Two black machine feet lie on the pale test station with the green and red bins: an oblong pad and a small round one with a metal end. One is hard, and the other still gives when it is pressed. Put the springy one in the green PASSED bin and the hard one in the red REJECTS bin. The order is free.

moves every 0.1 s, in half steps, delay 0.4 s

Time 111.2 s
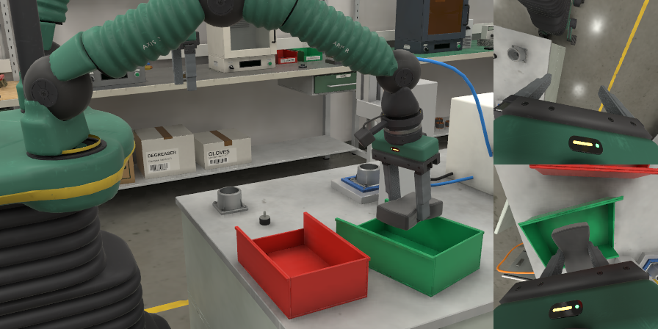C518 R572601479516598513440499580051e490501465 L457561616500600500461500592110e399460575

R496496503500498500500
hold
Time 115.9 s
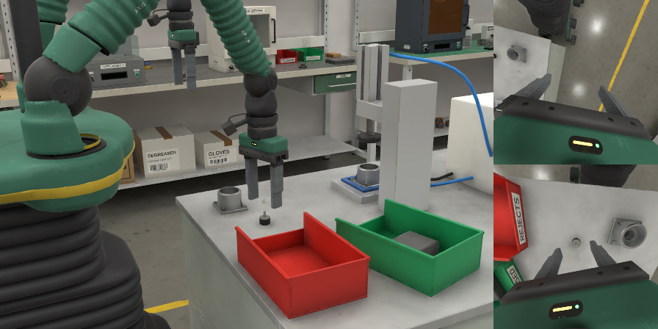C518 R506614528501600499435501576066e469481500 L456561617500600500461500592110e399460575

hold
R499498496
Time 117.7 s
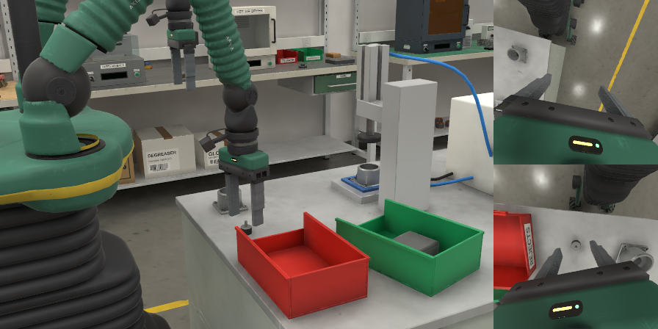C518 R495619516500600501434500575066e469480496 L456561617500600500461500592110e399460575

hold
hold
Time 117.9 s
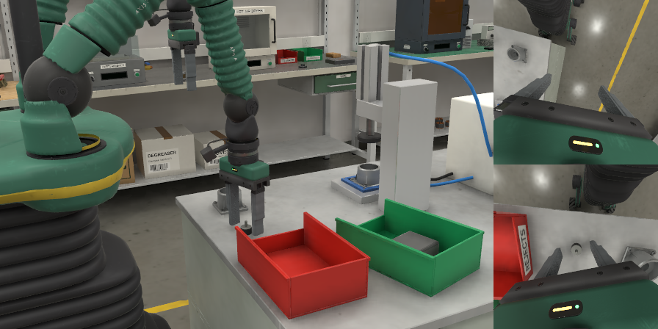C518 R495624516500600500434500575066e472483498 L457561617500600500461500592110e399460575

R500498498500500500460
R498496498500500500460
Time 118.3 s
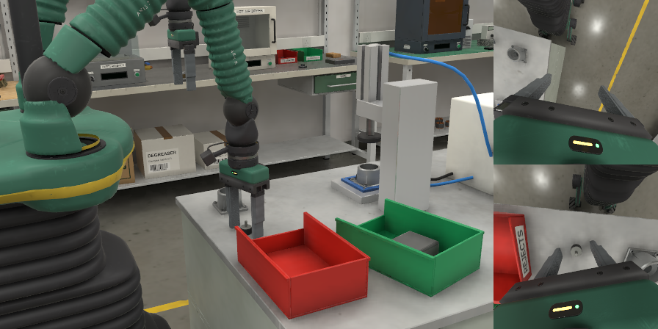C518 R495625516500600500434500575066e472484499 L456561617500600500461500592110e399460575

hold
hold
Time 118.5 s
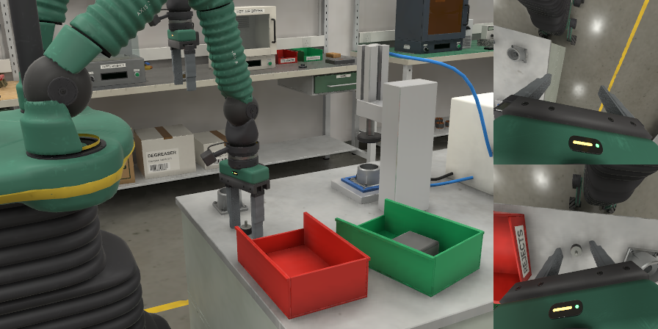C518 R495625516500600500434500575056e472484499 L456561617500600500461500592110e399460575

hold
hold
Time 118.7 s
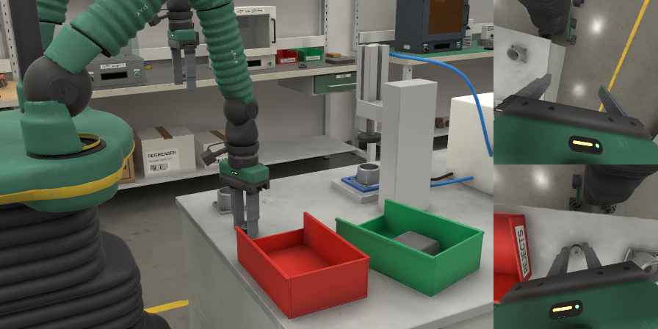C518 R495625516500600500434500575027e472483499 L456561617500600500461500592110e399460575

R500474498
R500446498
R501416496
R501404487
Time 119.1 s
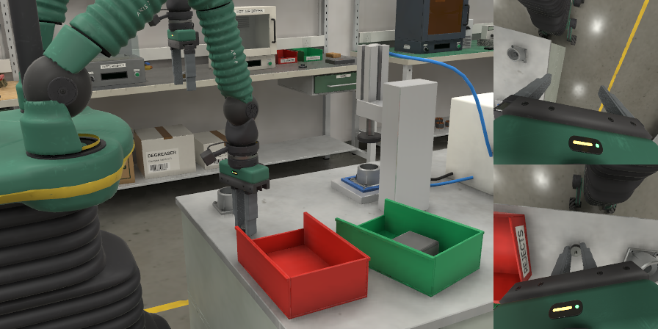C518 R495625516500600500434500575023e472483499 L456561617500600500461500592110e399460575

R508402472
R519410453500498500500
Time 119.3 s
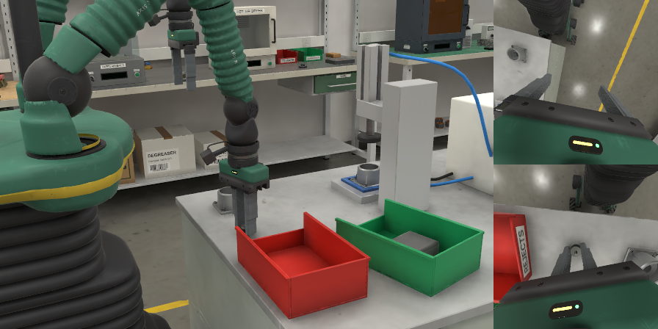C518 R495623516500600500434500575023e471482498 L456561617500600500461500592110e399460575

R531434430
R539460412
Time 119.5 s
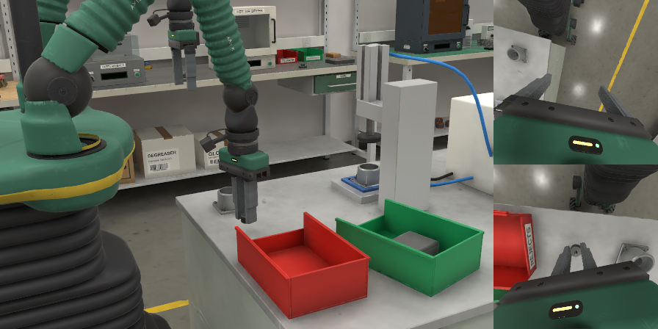C518 R496615516500600500434500575023e467477495 L457561617500600500461500592110e399460575

R543482403
R545494401498498500500
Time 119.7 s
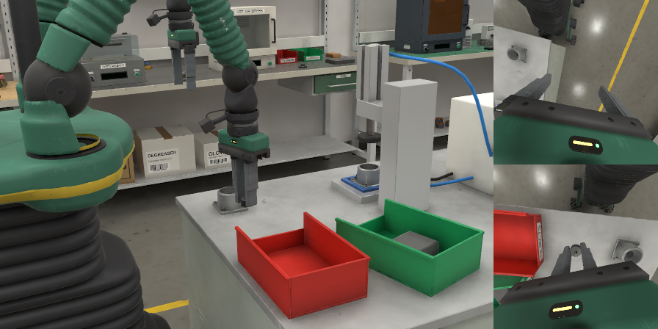C518 R497605513501600500434500575023e461471489 L456561617500600500461500592110e399460575

R545500401
R545502401
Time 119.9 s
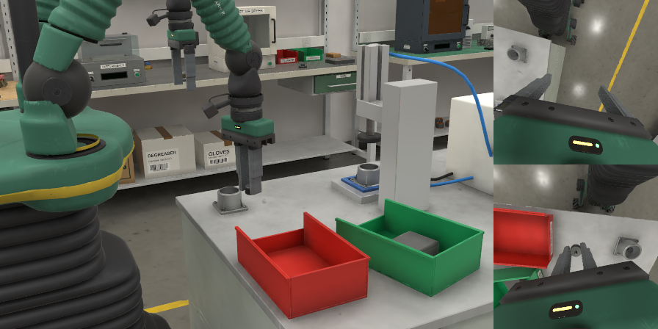C518 R500598507501600501434500575023e457467484 L456561617500600500461500592110e399460575

R541508404
R539516410
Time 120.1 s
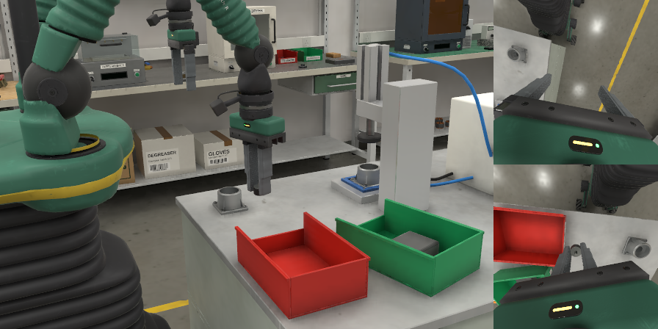C518 R504595497501600501434500575023e457467479 L456561617500600500461500592110e399460575

R530522428500498500500
R519522453
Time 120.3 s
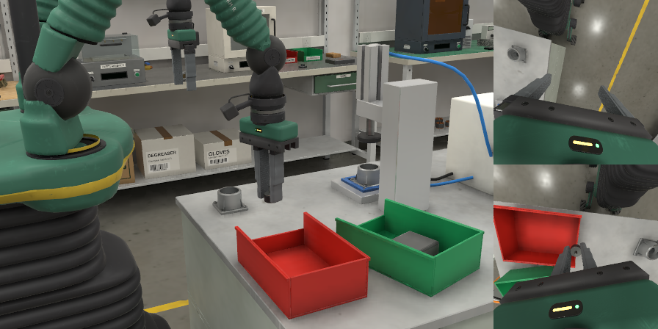C518 R509596487500600500433500574023e459468475 L456561617500600500461500592110e399460575

R508514478
hold
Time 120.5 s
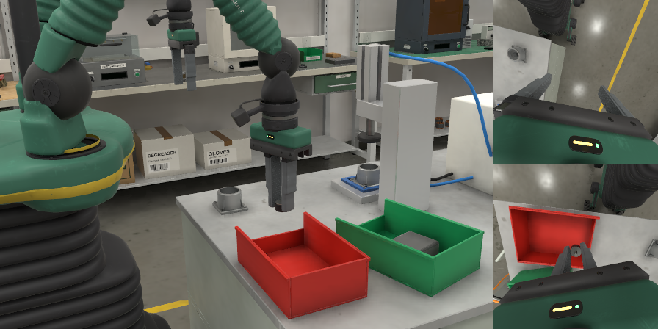C518 R514597477500600500433500574023e462470470 L456561617500600500461500592110e399460575

R498496500
hold
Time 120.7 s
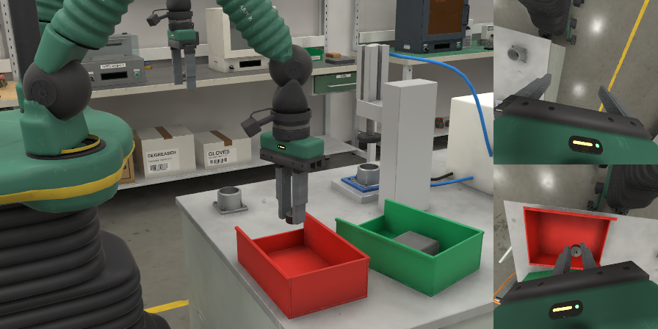C518 R518599469500600501433499574023e466472467 L456561617500600500461500592110e399460575

hold
hold
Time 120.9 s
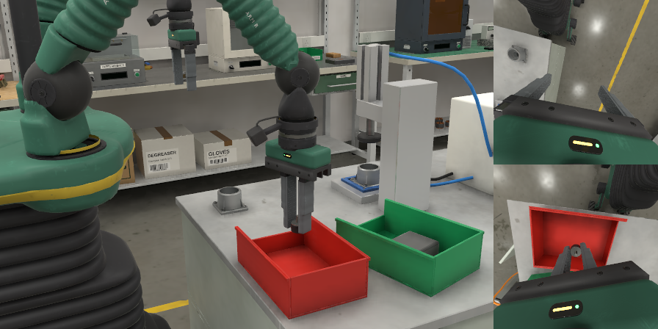C518 R519601467499600501432499574023e468474465 L457561616500600500461500592110e399460575

hold
R496496503
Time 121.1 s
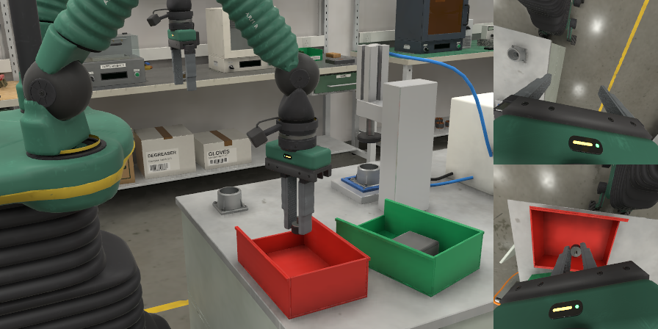C518 R519601466500600500432500574023e468474465 L456561617500600500461500592110e399460575

hold
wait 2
R498528498
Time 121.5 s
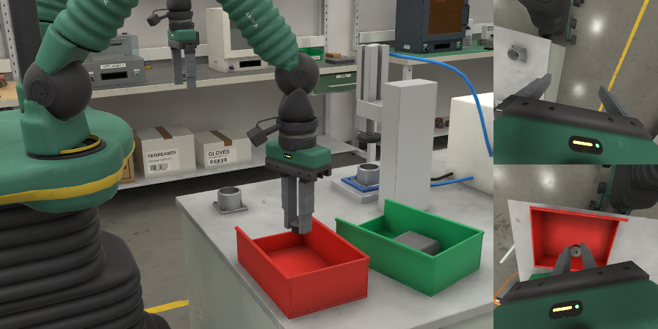C518 R519601467500600500432500574023e468474465 L456561617500600500461500592110e399460575

R496558499
R498578498500500498500
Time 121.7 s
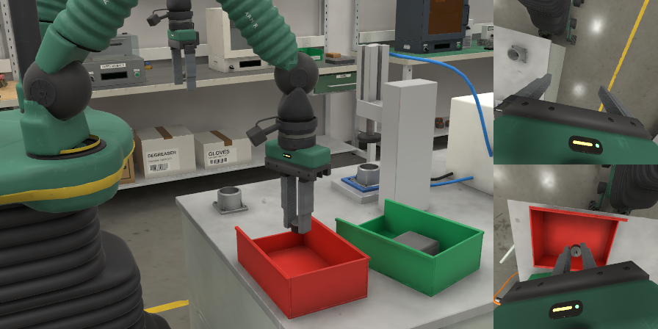C518 R519601467500600500432500574023e467474465 L456561617500600500461500592110e399460575

R498580500
R498568500
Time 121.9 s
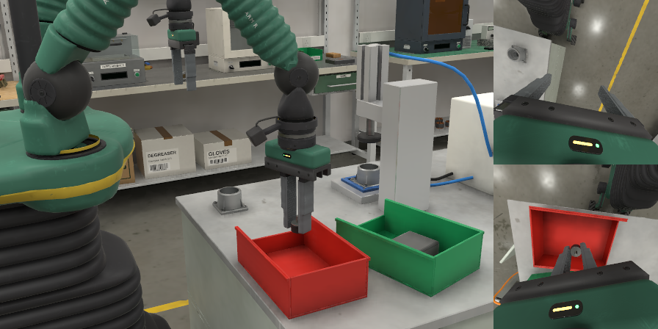C518 R519602467500600500432500574023e467474465 L456561617500600500461500592110e399460575

R498548500
R498524498
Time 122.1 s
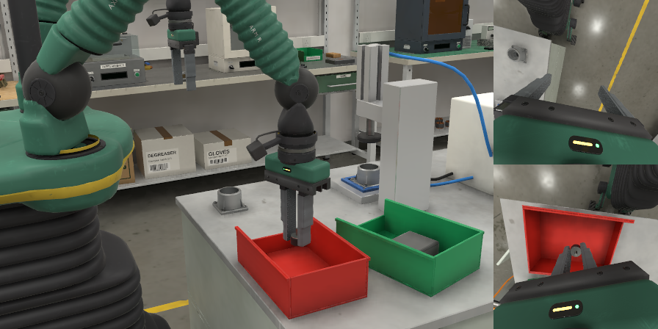C518 R519609467499600500432499574023e471477465 L456561617500600500461500592110e399460575

R498508498
hold
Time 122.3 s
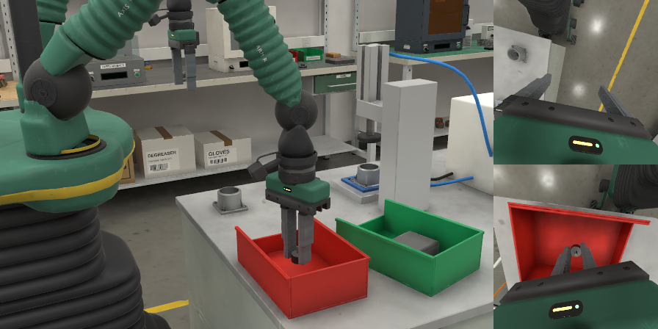C518 R519618467500600500432500574023e476482465 L457561617500600500461500592110e399460575

hold
hold
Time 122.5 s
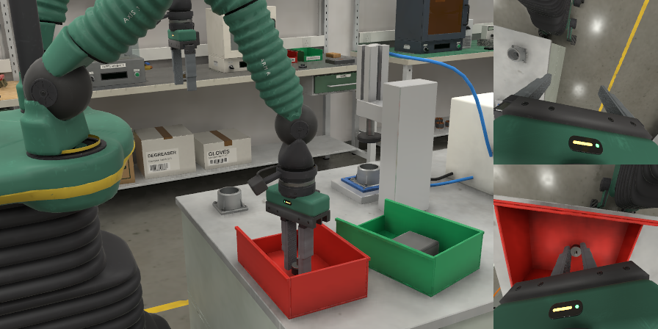C518 R519623467500600500432500574023e480486465 L457561617500600500461500592110e399460575

R498496502500500500521
hold
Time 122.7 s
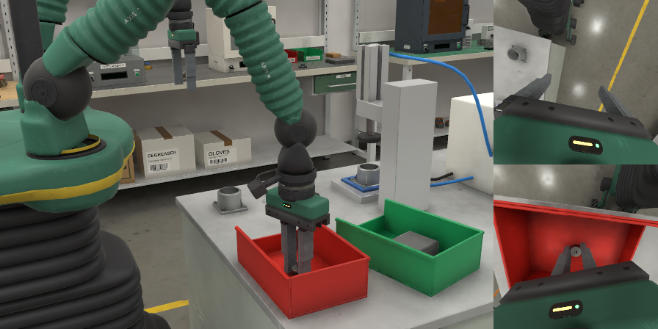C518 R519624466500600500432500574023e480487465 L456561617500600500461500592110e399460575

hold
hold
R498486498
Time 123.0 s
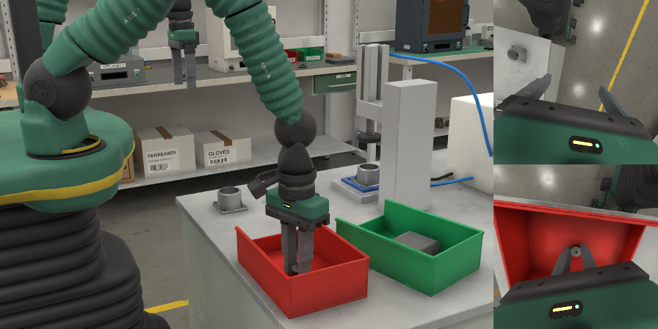C518 R519624466500600500432500574023e480487465 L456561617500600500461500592110e399460575

R498464498
R496438501500500500508
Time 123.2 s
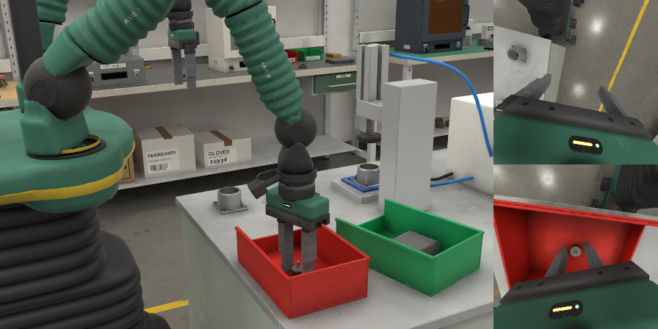C518 R519623467500600500432500574044e480487465 L456561617500600500461500592110e399460575

R496418501
R496406501500500500529
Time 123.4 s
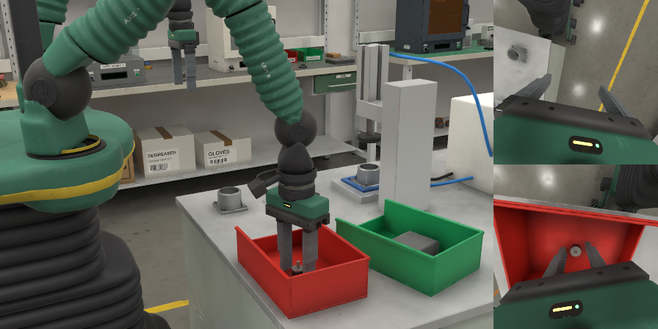C518 R519623467500600500432500574044e480487465 L456561617500600500461500592110e399460575

R496400503
R496400503500502502533
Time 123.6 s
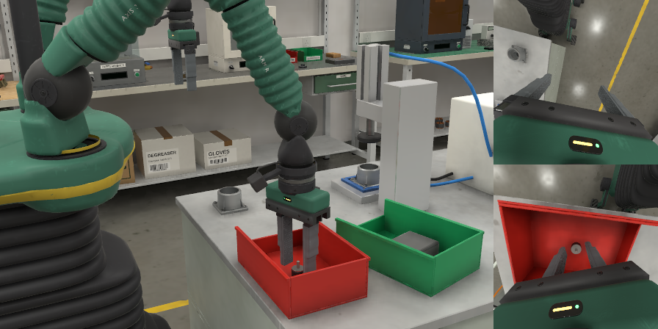C518 R519619467500600500432500574044e479484465 L457561617500600500461500592110e399460575

R498402502
R498414502500500502517
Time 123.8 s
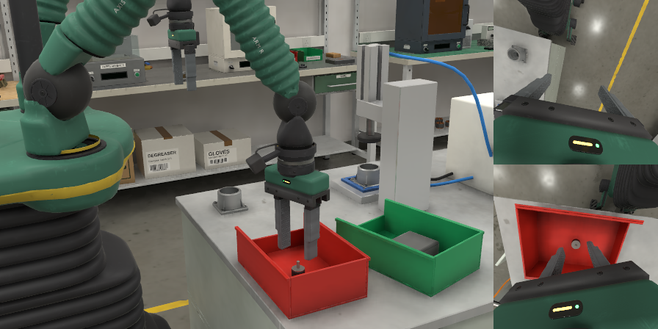C518 R519610467501600500432500574059e474479465 L456561617500600500461500592110e399460575

R498434502
R498460500
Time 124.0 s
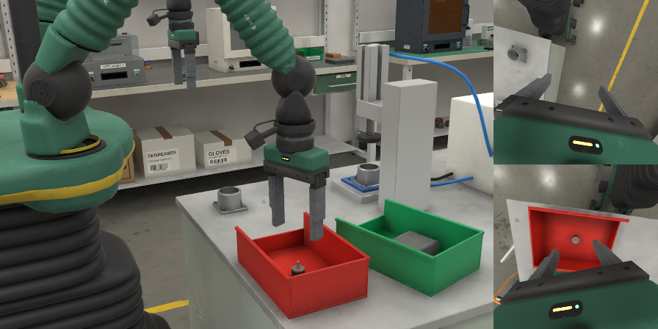C518 R519600467501600500432501574086e468474466 L456561617500600500461500592110e399460575

R498482498
R498494498
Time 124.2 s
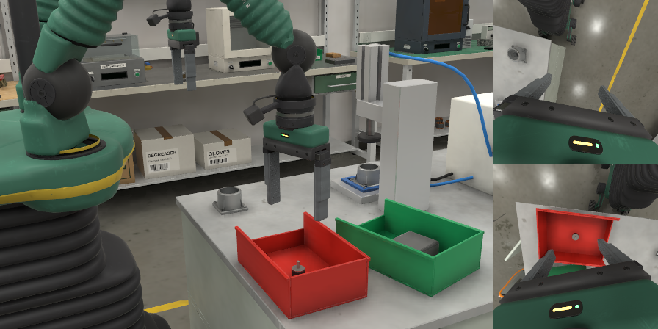C518 R519590467501600500433500574107e462470466 L456561617500600500461500592110e399460575

hold
hold
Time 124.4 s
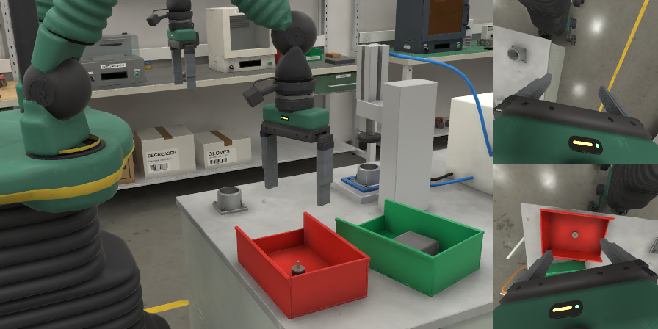C518 R518584467500600500433500574110e458467467 L456561617500600500461500592110e399460575

hold
hold
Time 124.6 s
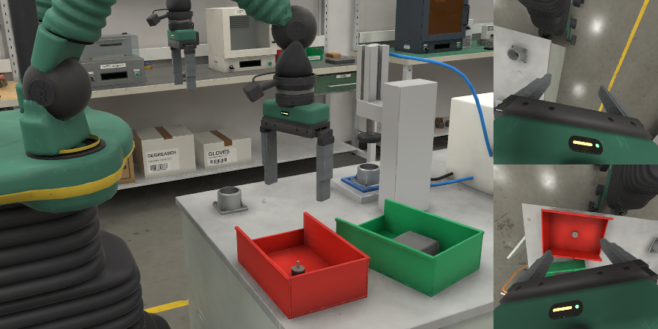C518 R518583467500600500433500574110e457467467 L456561617500600500461500592110e399460575

hold
hold
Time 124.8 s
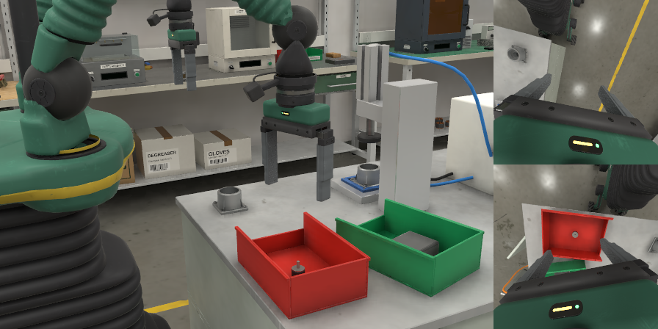C518 R519583467500600500433500574110e457467467 L456561617500600500461500592110e399460575

hold
hold
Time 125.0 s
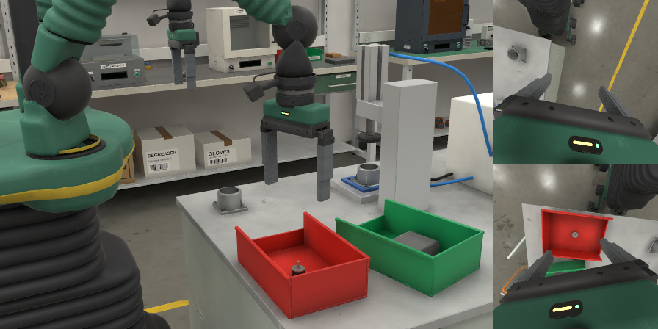C518 R518583467500600500433500574110e457467467 L456561617500600500461500592110e399460575

hold
hold
